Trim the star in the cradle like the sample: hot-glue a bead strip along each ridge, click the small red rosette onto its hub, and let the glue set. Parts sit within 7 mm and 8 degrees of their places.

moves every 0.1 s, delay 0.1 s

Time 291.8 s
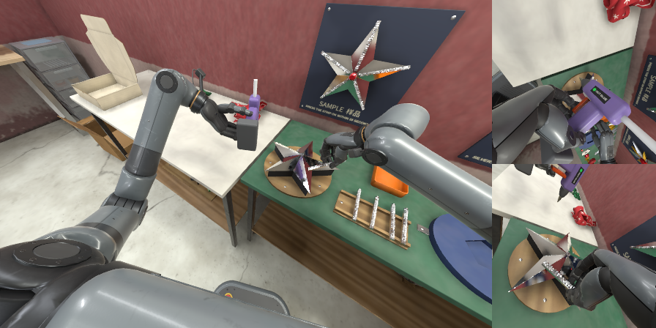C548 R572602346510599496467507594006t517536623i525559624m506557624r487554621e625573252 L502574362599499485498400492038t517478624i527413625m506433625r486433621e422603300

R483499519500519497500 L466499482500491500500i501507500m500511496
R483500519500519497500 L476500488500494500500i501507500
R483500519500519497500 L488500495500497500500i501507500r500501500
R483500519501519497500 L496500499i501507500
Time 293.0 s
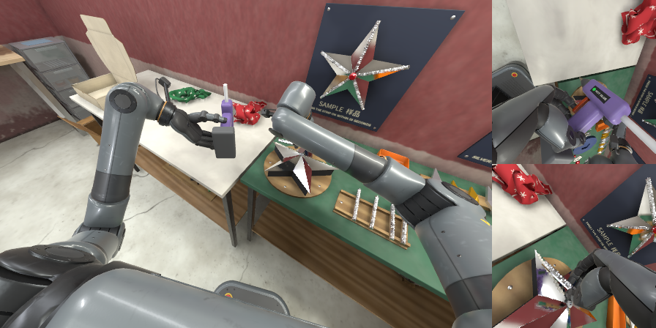C548 R550602370515598485551506586006t517536623i525559624m506557624r487554621e591574292 L487574355600499499499400492038t517477624i527413625m506433625r486432621e413607287

R483507518500517497500 Li501507500
R485515516500515497500 Li501507500
R490520511501510498500 Li501507500r500501500
R496521505 Li501507500
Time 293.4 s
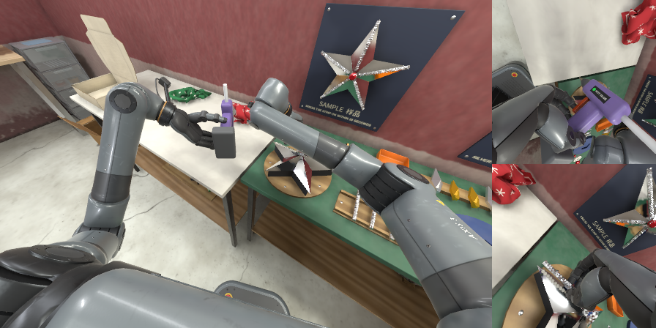C548 R543606379515597480573503569006t517536623i525559624m506557624r487554621e572572300 L487574355600499499499400492038t517478624i527413625m506433625r485432621e414607287

R500513501501501500500 Li501507500
R501504500 Li501507500r500499500
Li501507500
Li501507500
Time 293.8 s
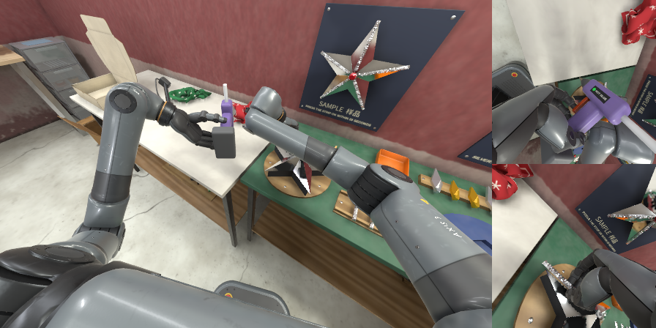C548 R542611380514597481574502567006t517536623i525559624m506557624r487554621e571573299 L487574355600499499499400491038t517478624i527413625m506433625r486433621e413607287

R500500499 Li501507500r500501500
R504499497 Li501507500
R508498495 Li501507500
R507501495 Li501507500r500499500
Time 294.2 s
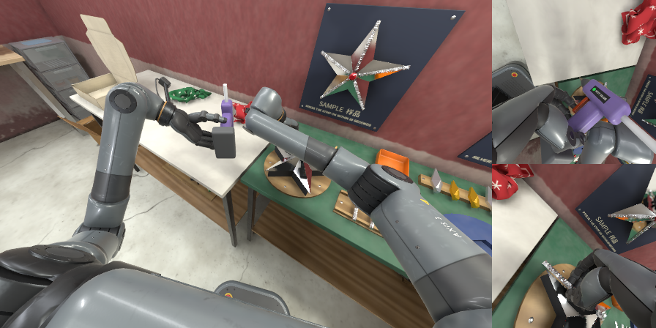C548 R543611379515597481574502567006t517536623i525559624m506557624r487554621e572574299 L487574355600499499499400492038t517478624i527413625m506433625r486432621e414607287

R504505497 Li501507500
R501507498 Li501507500
R501507499 Li501507500
R500506498 Li501507500r500501500
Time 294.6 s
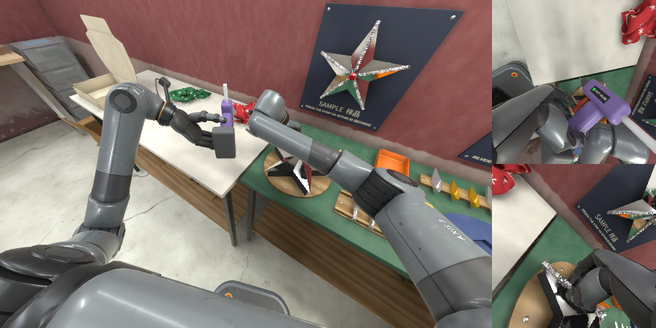C548 R544612378515597481574502567006t517536623i525559624m506557624r487554621e574575298 L487574355600499499499400492038t517478624i527413625m506433625r485432621e413607287

Li501507500
Li501507500
R500505499 Li501507500
Li501507500r500499500
Rt500511497i500494499m500499501 Li501507500
Li501507500
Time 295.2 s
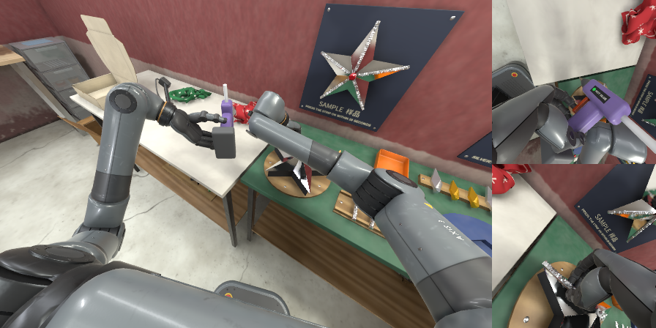C548 R545612378515597482574501567006t516536623i525559624m506557624r487554620e574575298 L487574355600499499499400491038t517478624i527413625m506433625r486432621e414608287

Li502507500r500501500
Li502507500
Li502507500
R500504499t500508497i500495498m500499500r500498499 Li502507500
R500502499t500503499i500498499r500499500 Li502507500r500499500
R499499500t500499500i500501500m500501500r500501500 Li502507500
R498489502t500499500i500501500 Li502507500
R497477502500499500500t500498500i500502500m500502500r500502500 Li502507500
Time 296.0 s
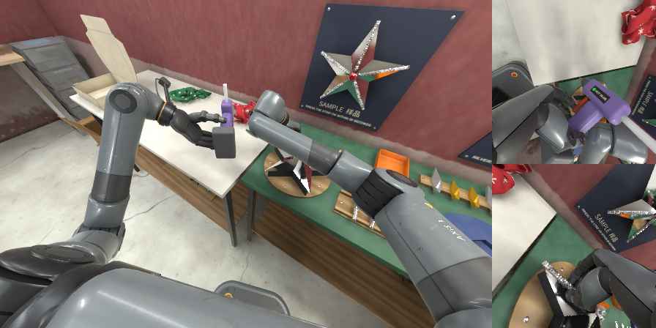C548 R544612378515597481574502567008t516534623i525560625m506558624r487555621e574574298 L487574355600499499499400492038t517478624i527413625m506433625r486432621e413607287

R501472498500494501500t500498500i500503500m500503500r500503500 Li502507500r500501500
R508474492500488502500t500495500i500505500m500506500r499507500 Li502507500
R515485485500485503500i500504500r499508500 Li502507500
R518495481500483503500 Li502507500r500499500
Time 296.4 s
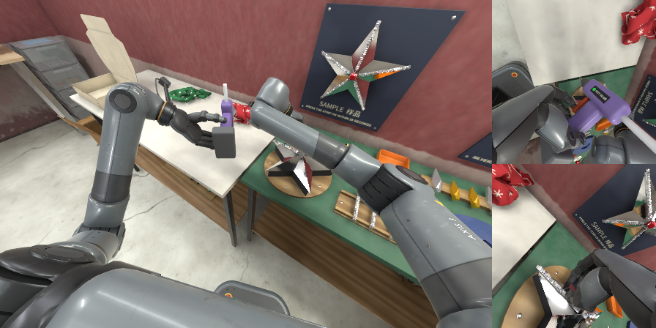C548 R546601377515597483565503576015t516531623i525564625m506562624r486560621e582573296 L487574355600499499498400492038t517478624i527413625m506433625r486433621e414607287

R519500480499482503500r500504500 Li502507500
R518500480499482503500e538505478 Li502507500
R518500480500482503500 Li502507500
R518501479500482503500 L502499499i502507500r500501500
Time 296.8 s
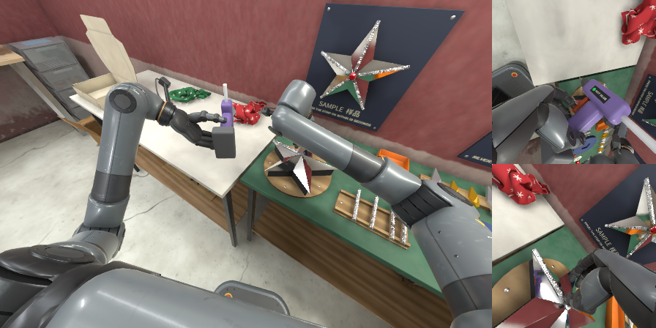C548 R554601368515598487543506590019t516529623i525565625m506564624r486565621e598576287 L487574355600499499498400492038t517478624i527413625m506433625r485432621e414607287

R519501479499482503500 L513499498500503500500t500486497i502507500
R518500480499482503500 L526498496500506500500i502507500
R519500481500482503500 L540498495500508500500i502507500
R519501480500482503500 L550499494500510499500i502507500r500499500e522498521
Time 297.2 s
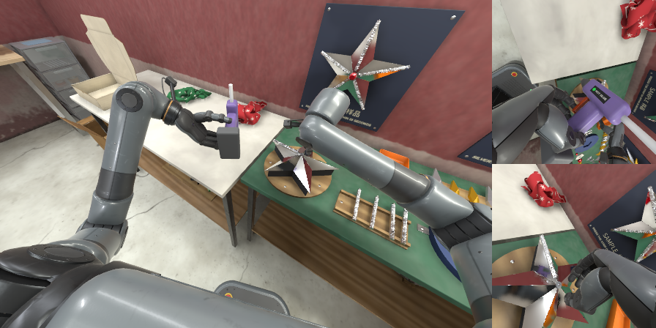C548 R560601361515598490520507598019t516529623i525565625m506564624r486565621e608578277 L492573354600499494498400492038t517478624i527413625m506433625r486432621e415607290

R519501479499482503500 L555499492500511499500i502507500e526498523
R519500479499482503500 L556499492500511500500i502507500e527495524
R518500480500482503500 L555499492500511500500t501487497i502507500r500501500e528493524
R518500480500483503500 L555499492501511500500i502507500e531492523
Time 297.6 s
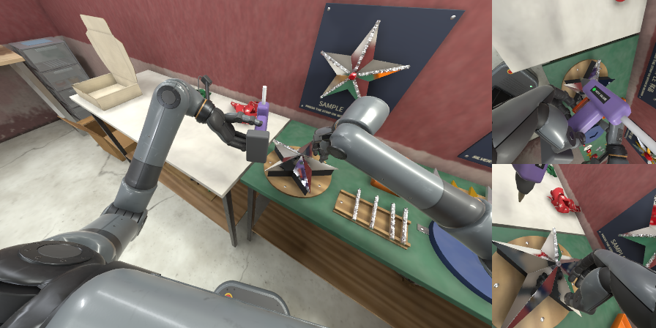C548 R568602352513599493492508599019t516529623i525565625m506564624r486565621e619577263 L514574350598498479497400493038t516478624i527413625m506433625r485432621e425605299

R518500480499483504500 L554502492500510500500i502507500
R519500480499482503500 L549505493500509500500t501486497i502507500r500499500
R519500480500482503500 L533512495500506499500i502507500
R518500480500482503500 L516516497500503499500i502507500
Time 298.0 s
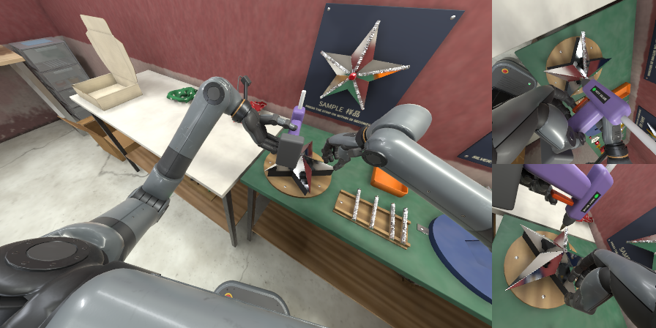C548 R576602344510599496466507594019t516529623i525565625m506564624r486565621e625574248 L537575347593498464496400493038t517478624i527413625m506433625r486433621e438602308

R517500479500482503500 L504512499500501500500i502507500r500501500
R517500480499482503500 Li502507500
R518500480499482503500e505487478 Li502507500
R519501480500482503500 Li502507500r500499500
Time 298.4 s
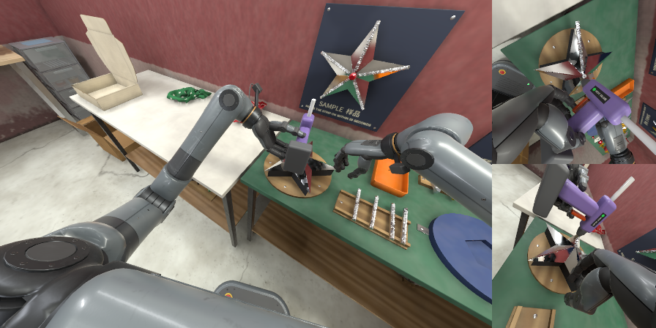C548 R584602334506600498439505579019t516529623i525565625m506564624r486565621e630568234 L541580346592498461495400493038t517478624i527413625m506433625r486433621e440603307

R519501480500482503500 Li502507500
R518501480499481503500 Li502507500
R518504480499481503500 Li502507500r500501500
R517510481500483502500 Li502507500
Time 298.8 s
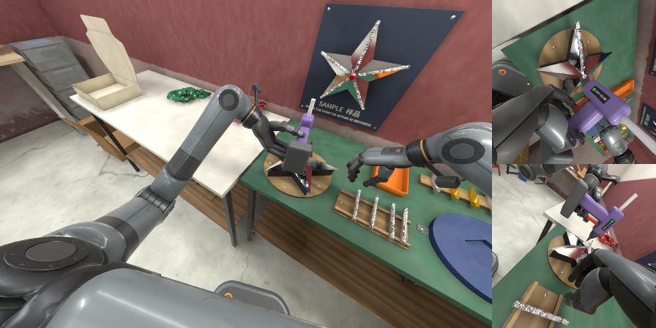C548 R591602327502600499422502563019t516529623i525565625m506564624r486565621e630566228 L541580346592498461495400493038t517478624i527413625m506433625r485432621e440603307

R512526486500488502500 Li502507500
R507539491499492501500 Li502507500r500499500
R503537496 Lt502486497i502507500
R501526499 Li502507500
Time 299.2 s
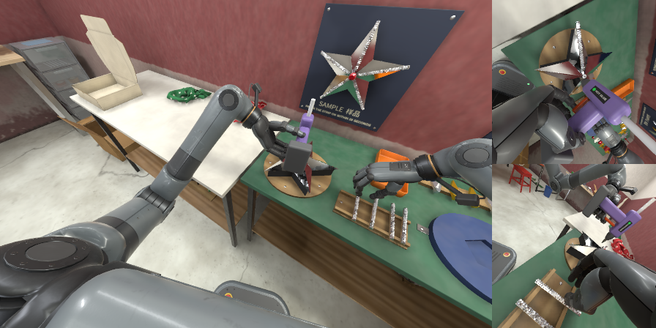C548 R596613321499600499411500546019t516529623i525565625m506564624r486565621e629570225 L541580346592498461495400493038t517478624i527413625m506433625r486433621e440603308

R499513500 Li502507500r500501500
R499504499 Li502507500
Li502507500
Li502507500r500499500
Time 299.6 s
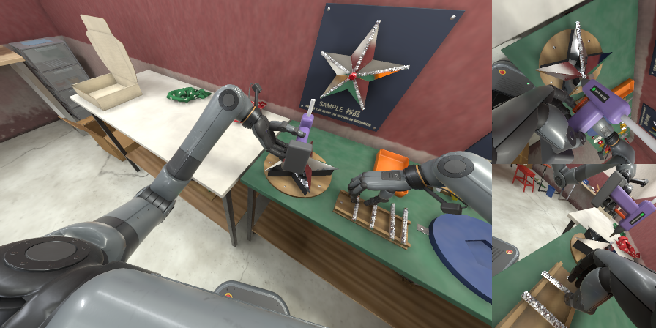C548 R596620320500600499411500546019t516529623i525565625m506564624r486565621e628573225 L541580346592498461495400493038t517478624i527413625m506433625r486432621e440603307

Lt501487497i502507500
R500502500501501500500 Li502507500
R501504500 Li502507500r500501500
R501505500501501500500 Li502507500
R500505500 Li502507500
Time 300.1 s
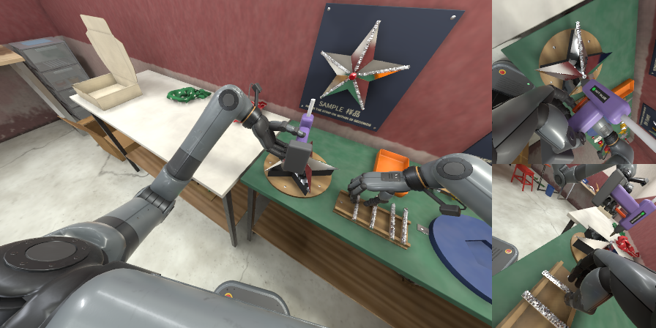C548 R597621320500600500411500547019t516529623i525565625m506564624r486565621e628573224 L541580346592498461495400493038t517478624i527413625m506433625r485432621e440603307

R500506500 Li502507500r500499500
R500506500 Li502507500
R500506500 Lt500487497i502507500
R499505499 Li502507500r500501500
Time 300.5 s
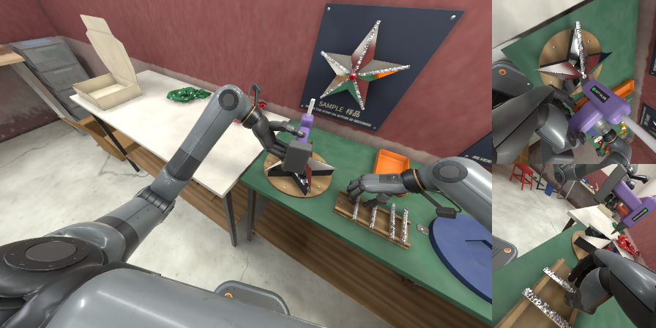C548 R597623320500600500412500547019t516529623i525565625m506564624r486565621e628574224 L541580346592498461495400493038t517478624i527413625m506433625r486432621e440603307

R500505499 Li502507500
R500503500 Li502507500
Li502507500r500499500
R500501500 Li502507500
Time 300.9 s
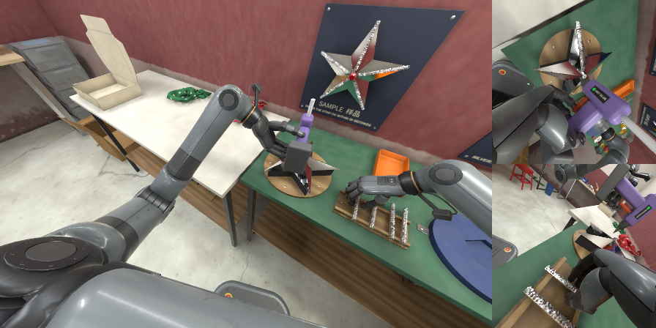C548 R597625320500600500412500547019t516529623i525565625m506564624r486565620e628575224 L541580346592498461495400493038t517478624i527413625m506433625r486433621e440603307

Rr500501501 Li502507500
Rt500501500i500499500m500499500r500500501 Li502507500r500501500
Rt500505500i500495500m500496500r500497501 L500500500i502507500
Rr500496500 L500501500i502507500
Ri500495500m500496500r500495500 Li502507500r500499500
Rt500504500i500495500m500496500r500495500 L500501500i502507500
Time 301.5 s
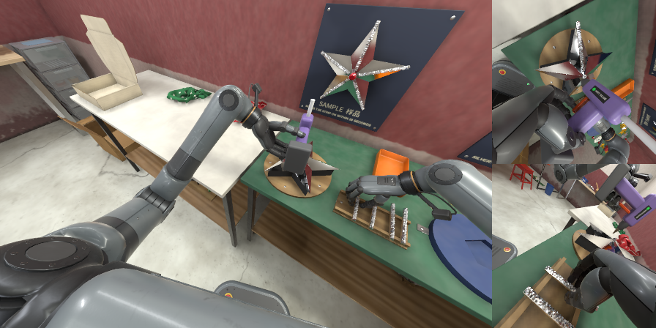C548 R597625321500600501412499547013t516532623i525562625m506562624r486563621e628575224 L541580346592498461495400493038t517478624i527413625m506433625r486433621e440603307

Rt500504500i500495500m500496500r500496500 L501501500i502507500
Ri500495500m500496500r500495500 L501502500i502507500r500501500
R501494499t501501500i500498500m500499500r501494500 Li502507500
R501485499t501507497i500496498m500499499e503490500 L500501499i502507500
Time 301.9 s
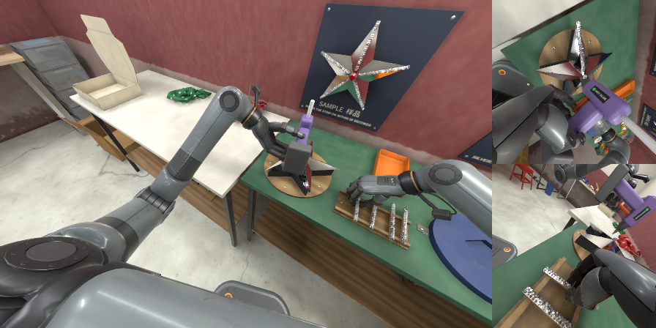C548 R597625321500600501412500547007t516534624i524558625m506558625r486558621e628575224 L541581346592498461495400493038t517478624i527413625m506433625r485432621e440603307

R500475500t502514495i499493497m500498498r500497500 Li502507500r500499500
R499470500t502517494i499491496m500497498 L499500499501500499500i502507500
R499472500r500498499 L499501500i502507500
R500479500t501515495 Li502507500
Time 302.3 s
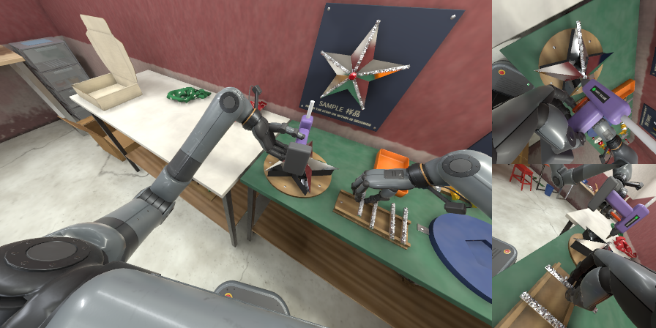C548 R597614321500600500412500547005t517536623i524558625m506557624r487555622e629570224 L541581346592498461495400493038t517478624i527413625m506433625r486432621e440604306

R500488499 Li502507500r500501500
Li502507500
Li502507500
Li502507500
